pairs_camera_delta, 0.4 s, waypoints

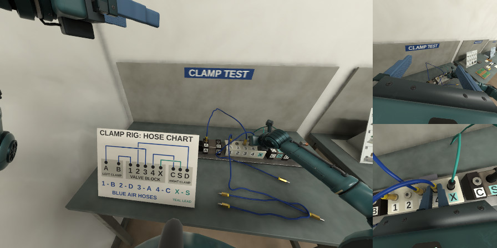R 367 103 680, 8 22 97, 99 5 -10, 13. L -103 -205 243, 66 -28 70, 74 42 -53, 110. Base. Camera 577, 0 -81 -58

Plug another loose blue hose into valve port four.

R: position x=+0 y=+0 z=-1 rotation rx=+0.4 ry=+0.0 rz=+0.0 grip=+10 | L: position x=+0 y=+0 z=-1 rotation rx=+0.1 ry=+0.0 rz=+0.0 | base forward=+0 left=+0 turn_left=+0.0
